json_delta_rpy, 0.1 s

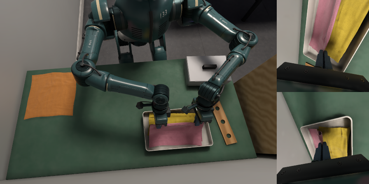R 574 -57 73, 43 -5 -90, -89 12 -43, 3. L 600 125 70, 42 -4 -90, -90 10 -43, 2. Base. Camera 652 -160 798, -34 6 -94, 21 98 -1

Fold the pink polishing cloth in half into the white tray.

{"right": {"position": {"x": -4.5, "y": 0.2, "z": -3.8}, "rotation": {"roll": 0.1, "pitch": 0.6, "yaw": 0.0}, "grip": 0.05}, "left": {"position": {"x": -4.6, "y": 0.6, "z": -3.7}, "rotation": {"roll": -0.1, "pitch": 0.4, "yaw": 0.0}, "grip": 0.04}}
